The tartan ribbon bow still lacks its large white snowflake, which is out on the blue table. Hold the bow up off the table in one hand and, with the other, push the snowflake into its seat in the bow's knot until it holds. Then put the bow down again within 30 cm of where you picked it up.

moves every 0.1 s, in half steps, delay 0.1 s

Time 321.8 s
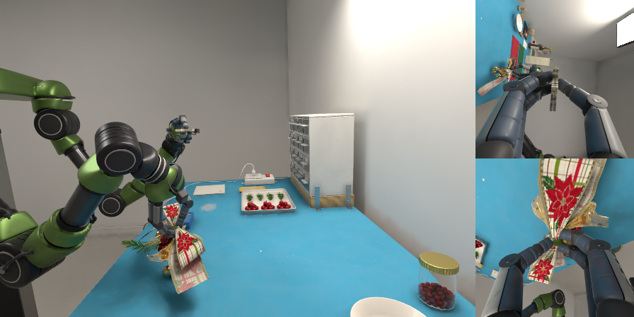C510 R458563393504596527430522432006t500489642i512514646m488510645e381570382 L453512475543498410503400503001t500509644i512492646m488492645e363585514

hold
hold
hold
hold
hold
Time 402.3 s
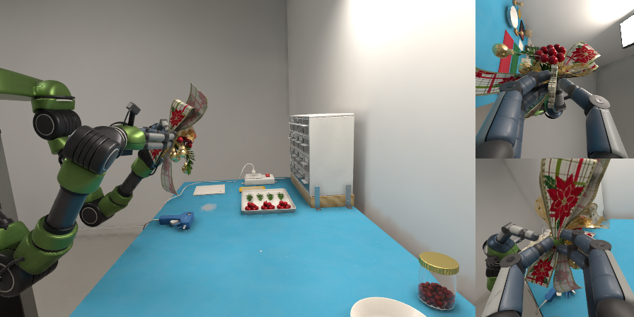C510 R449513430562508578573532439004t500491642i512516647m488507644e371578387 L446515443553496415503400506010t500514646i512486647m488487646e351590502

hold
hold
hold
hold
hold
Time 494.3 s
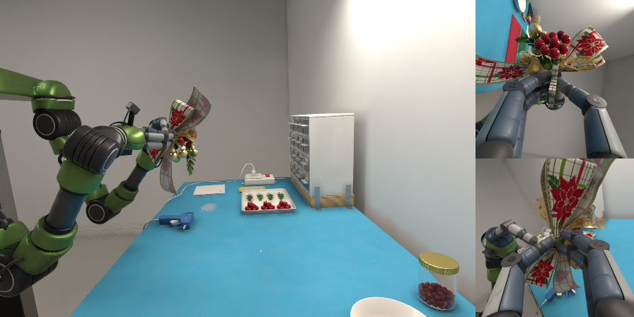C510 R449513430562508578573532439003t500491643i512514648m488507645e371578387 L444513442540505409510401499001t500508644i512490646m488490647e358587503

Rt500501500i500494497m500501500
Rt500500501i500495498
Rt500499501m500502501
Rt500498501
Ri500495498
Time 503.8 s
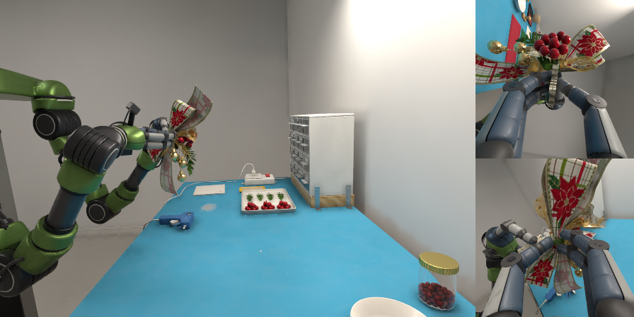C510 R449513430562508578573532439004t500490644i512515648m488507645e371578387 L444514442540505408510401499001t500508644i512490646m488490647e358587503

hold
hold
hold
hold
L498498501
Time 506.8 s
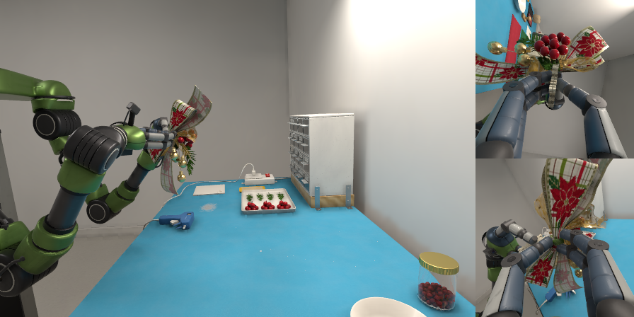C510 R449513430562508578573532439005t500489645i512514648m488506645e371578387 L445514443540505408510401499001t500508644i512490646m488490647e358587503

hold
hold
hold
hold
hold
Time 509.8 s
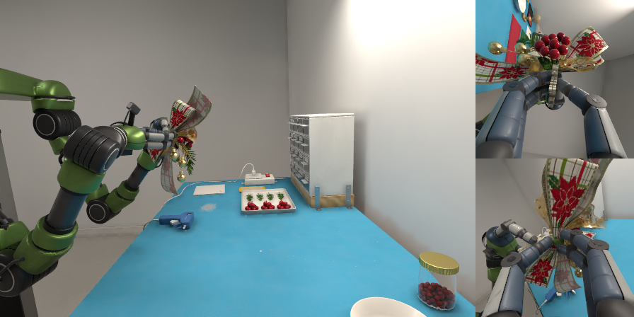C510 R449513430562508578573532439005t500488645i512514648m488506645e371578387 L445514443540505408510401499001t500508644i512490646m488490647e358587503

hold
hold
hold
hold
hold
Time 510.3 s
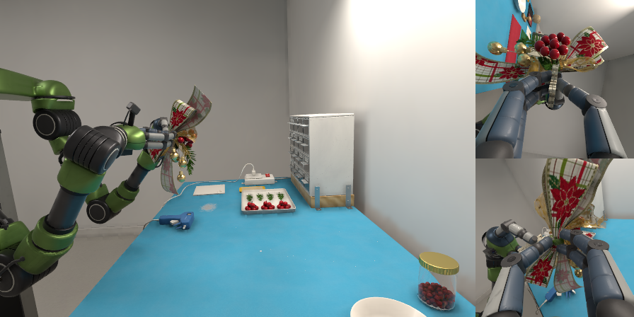C510 R449513430562508578573532439005t500488645i512514648m488506645e371578387 L445514443540505408510401499001t500508644i512490646m488490647e358587503

hold
hold
hold
hold
hold
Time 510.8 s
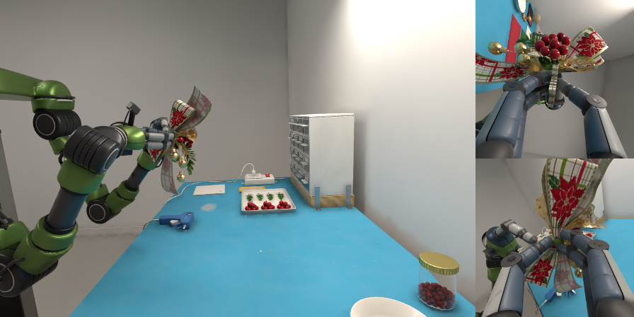C510 R449513430562508578573532439005t500488645i512514648m488506645e371578387 L445514443540505408510401499001t500508644i512490646m488490647e358587503

hold
Rm500504501
hold
hold
hold
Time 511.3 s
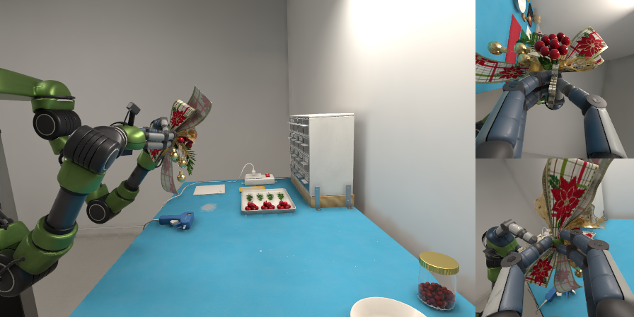C510 R449513430562508578573532439005t500488645i512514648m488506645e371578387 L445514443540505408510401499001t500508644i512490646m488490647e358587503

hold
hold
hold
hold
hold
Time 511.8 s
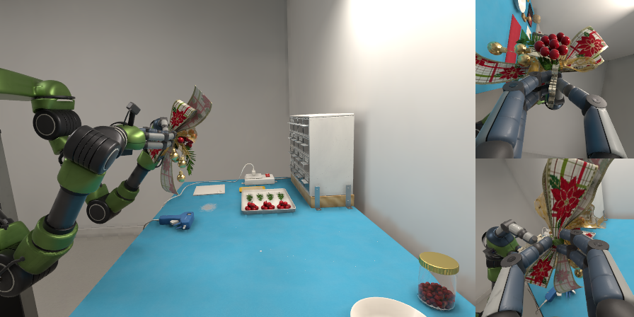C510 R449513430562508578573532439005t500488645i512514648m488506645e371578387 L445514443540505408510401499001t500508644i512490646m488490647e358587503

hold
hold
hold
hold
hold
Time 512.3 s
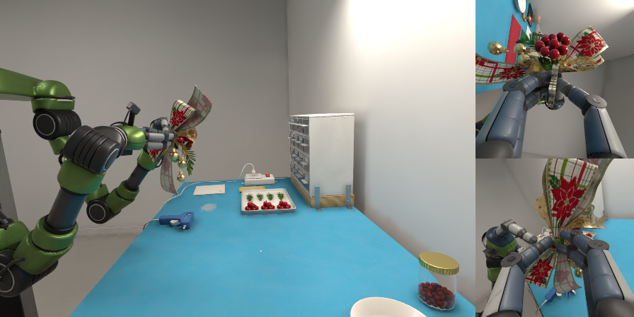C510 R449513430562508578573532439005t500488645i512514648m488506645e371578387 L445514443540505408510401499001t500508644i512490646m488490647e358587503

hold
hold
hold
hold
hold
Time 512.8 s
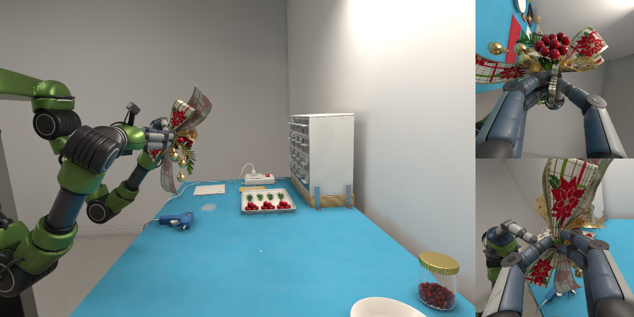C510 R449513430562508578573532439005t500488645i512514648m488506645e371578387 L445514443540505408510401499001t500508644i512490646m488490647e358587503

hold
hold
hold
hold
hold
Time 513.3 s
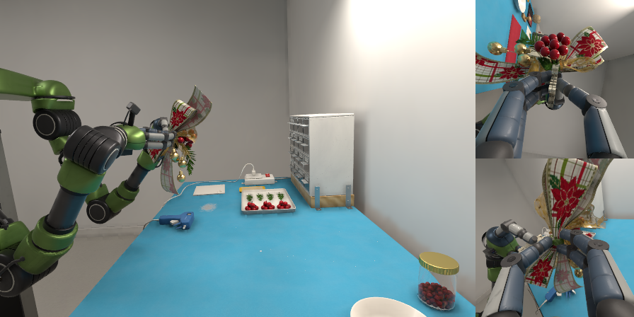C510 R449513430562508578573532439005t500488645i512514648m488507645e371578387 L445514443540505408510401499001t500508644i512490646m488490647e358587503

hold
hold
hold
hold
hold
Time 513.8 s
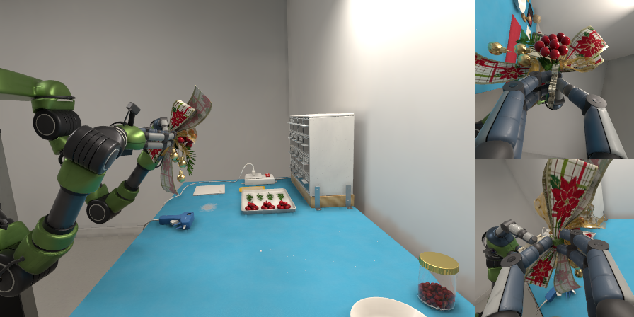C510 R449513430562508578573532439005t500488645i512514648m488507645e371578387 L445514443540505408510401499001t500508644i512490646m488490647e358587503

hold
hold
hold
hold
hold
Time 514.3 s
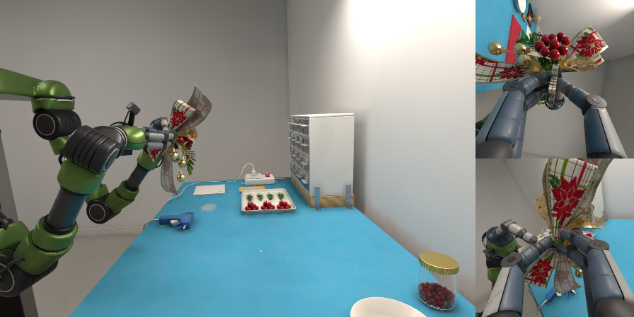C510 R449513430562508578573532439005t500488645i512514648m488507645e371578387 L445514443540505408510401499001t500508644i512490646m488490647e358587503

hold
hold
hold
Ri500502500m500510501
Ri500504500m500514501
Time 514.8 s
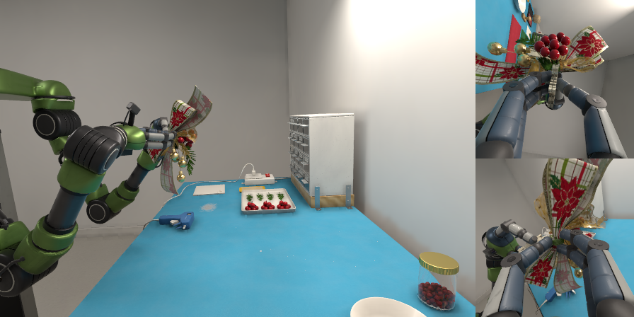C510 R449513430562508578573532439005t500488645i512514648m488507645e371578387 L445514443540505408510401499001t500508644i512490646m488490647e358587503

Ri500505500
Rm500516502
Ri500500499m500520504
Ri500496499m500521505
hold
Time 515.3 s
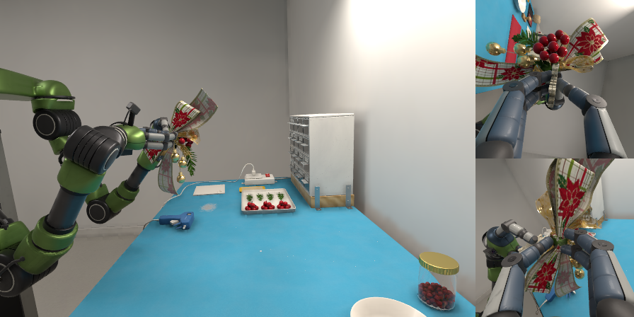C510 R449513430562508578573532439011t500489645i512521648m488513643e371578387 L445514443540505408510401499001t500508644i512490646m488490647e358587503

hold
hold
hold
hold
hold
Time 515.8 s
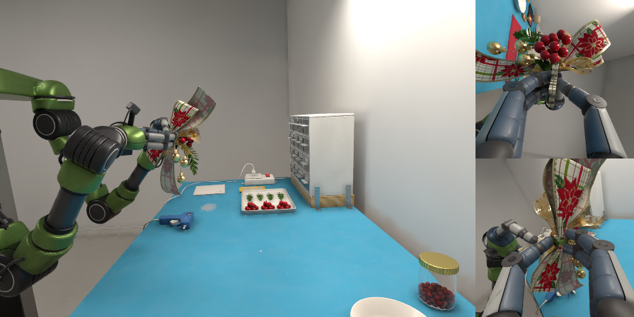C510 R449513430562508578573532439012t500489645i512521648m488515644e371578387 L445514443540505409510401499001t500508644i512490646m488490647e358587503

hold
Ri500492498m500490501
Ri500487497
Ri500488497m500490501
Ri500494498m500490500
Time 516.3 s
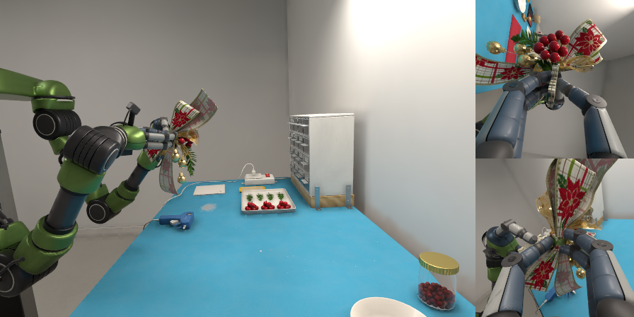C510 R449513430562508578573532439007t500489645i512517648m488508644e371578387 L445513443540505409510401499001t500508644i512490646m488490647e358587503

Ri500497499m500490500
Rt500502499m500492500
Rt500503499m500497502
hold
hold
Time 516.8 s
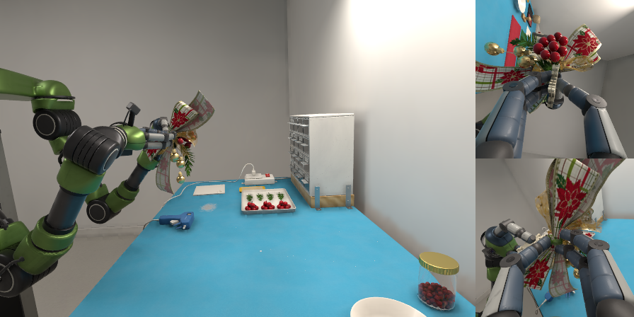C510 R449513429562508578573532439006t500486646i512514648m488503646e371578387 L444513443540505409510400499001t500508644i512490646m488490647e358587503

hold
hold
hold
hold
hold
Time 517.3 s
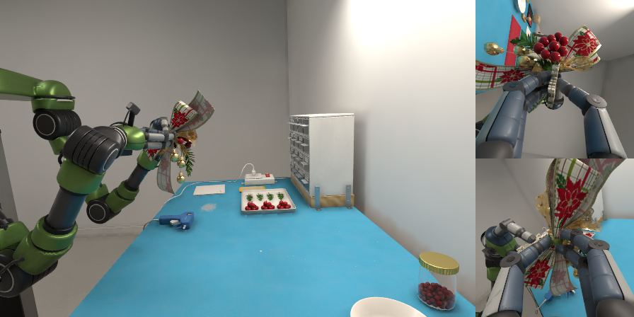C510 R449513429562508578573531439006t500486646i512515648m488503647e371578387 L444513443540505409510400499001t500508644i512490646m488490647e358587503

hold
Rt500500499i500501500m500505499
Rt500491500i500501500m500510499
Rt500487499i500500499m500510499
Rt500482500i500499500m500511500
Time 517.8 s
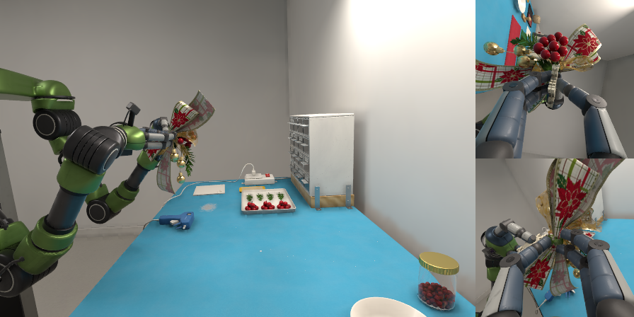C510 R449513429562508578573531439007t500486645i512515648m488505645e371578387 L444513443540505409510400499001t500508644i512490646m488490647e358587503

Rt500480501m500514502
Rt500479503m500517505
Rt500480506m500514506
hold
hold
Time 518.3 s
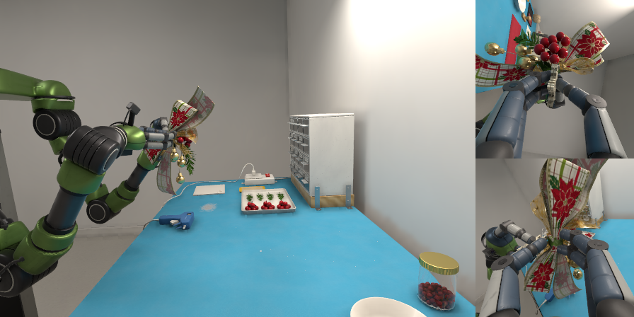C510 R449513429562508578573532439014t500479643i512513648m488507643e371578387 L444514443540505408510401499000t500508644i512490647m488491646e358587503

hold
hold
hold
hold
hold
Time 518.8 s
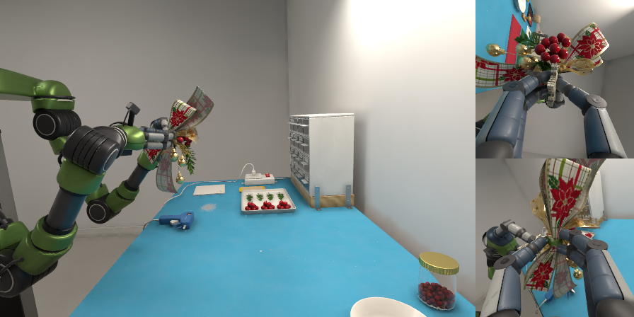C510 R449513429562508578573532440015t500478646i512513648m488506644e371578387 L444514443540505408510401499000t500508644i512490647m488491646e358587503

hold
hold
hold
hold
hold
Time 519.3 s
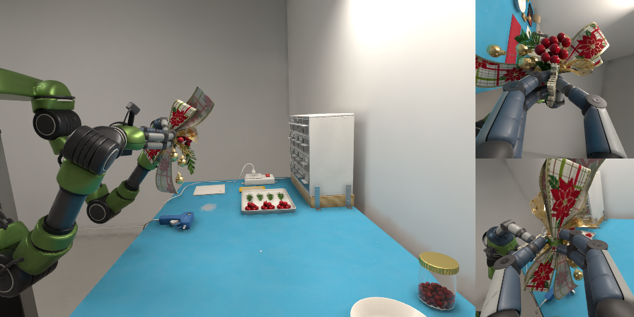C510 R449513429562508578573532440015t500477646i512513648m488507644e371578387 L444514443540505408510401499000t500508644i512490647m488491646e358587503

hold
hold
hold
hold
R498500508502496499500
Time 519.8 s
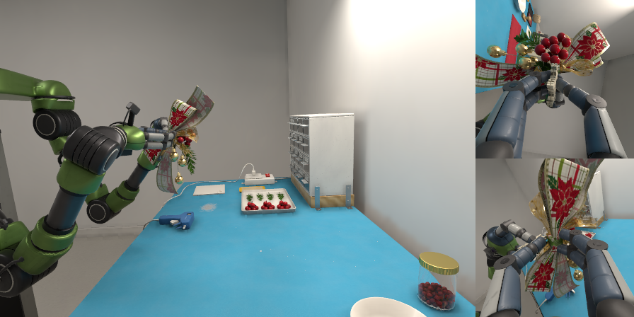C510 R449513429561508578573532440016t500477646i512513648m488507644e371578387 L444514443540505408510401499000t500508644i512490647m488491646e358587503

R498500505506490499500
R498500505510486497500
R497500504511484496500
R497500504513484495500
R497500504513482495500
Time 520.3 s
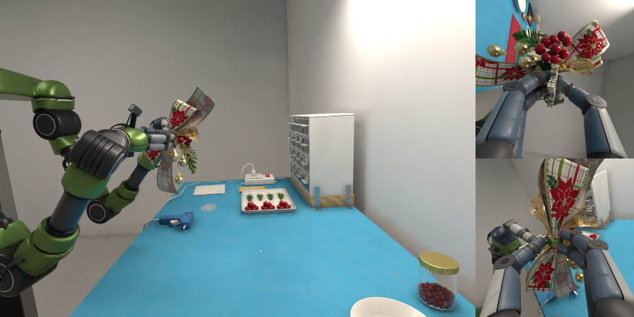C510 R449513429556504582577534446017t500477647i512514648m488507644e372578386 L444513443540505408510401499000t500508644i512490647m488490646e358587503

R496500502511482496500m500501504
R496500502511482496500m500497503
Rt500487502m500495502
R496498505505492497500t500490501m500499503
Rt500493501m500503503
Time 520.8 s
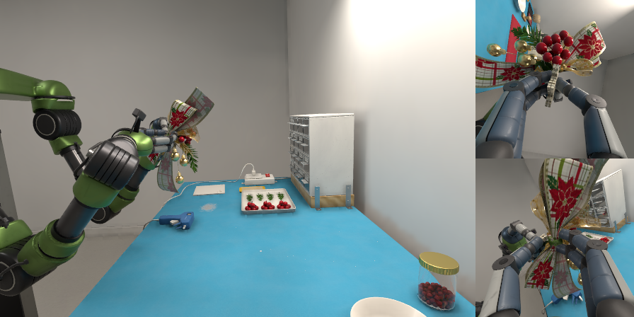C510 R450514428547496588583536458020t500471648i512513648m488505646e373577386 L444513443540505408510400499000t500507644i512490646m488489647e358587503

Rt500500501i500499499m500505502
Rm500503498
Rm500505498
Rm500506498
R497498504t500500501m500505498 L499500498
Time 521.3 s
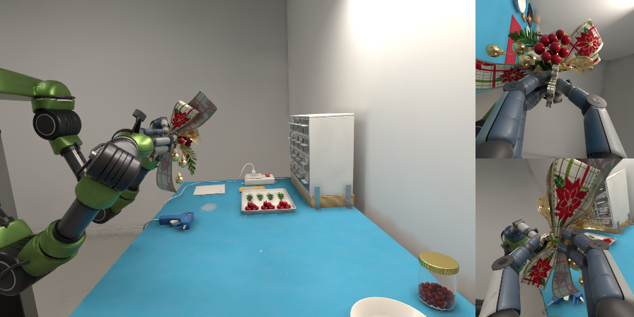C510 R449513429546495589584536459028t500467649i512517649m488508646e373577386 L444513443540505408510400499000t500507644i512490646m488490647e358587503

Rm500503500
Rt500500502i500494498m500501503
hold
hold
hold
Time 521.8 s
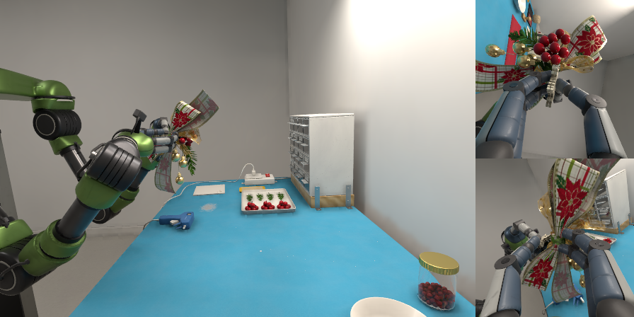C510 R449513429546494589584536459029t500467651i512518649m488509645e373577386 L445514443540505409510401499000t500507644i512490646m488490647e358587503

hold
hold
hold
hold
Rt500481497i500501500m500499501
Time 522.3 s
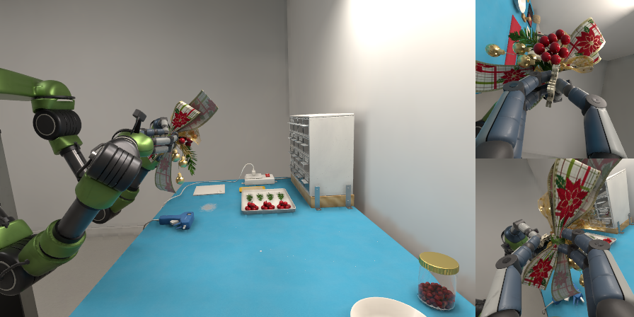C510 R449513429545494589584536459029t500467652i512517649m488509646e373577386 L445514443540505409510400499000t500507644i512490646m488489647e358587503

Rt500474497i500501500m500498501
Rt500473496i500499500m500497501
Rt500477494i500499500
Rt500489496
Rt500496499m500497500
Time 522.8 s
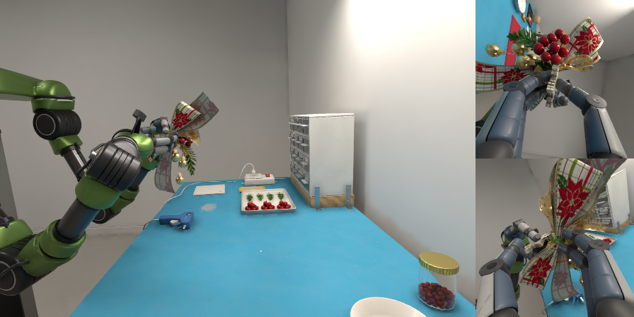C510 R449514429546495589584536459059t500436647i512518650m488508647e373577386 L445513443540505409510400499000t500507644i512490646m488490647e358587503

Rt500502501m500497499
hold
hold
hold
hold
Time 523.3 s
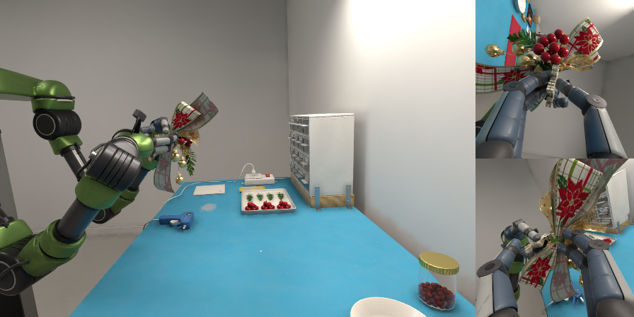C510 R449514429546495589584536459059t500436647i512518650m488507647e373577386 L445513443540505409510400499000t500507644i512490646m488490647e358587503

hold
hold
hold
hold
hold
